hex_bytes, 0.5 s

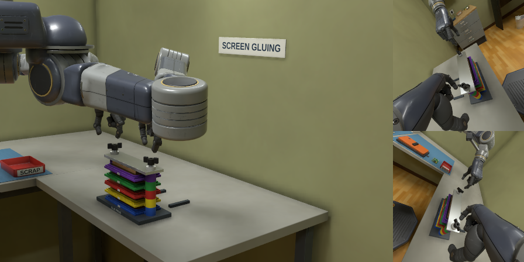R -112 285 1181, 0 100 0, -39 0 92, 43, tips 15 8 119, 15 87 120, 6 44 74, -10 40 66, -22 40 59. L -257 309 1417, -1 100 0, -80 0 60, 42, tips 15 -7 119, 15 -86 120, 6 -44 74, -10 -40 66, -22 -39 59. Base. Camera 500, 0 20 98, 100 -2 0

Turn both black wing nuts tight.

8027EC8CA8008008008E08008008008008008008008008008008008008008008008028098288008008008F2800800800800800800800800800800800800800800800800800800
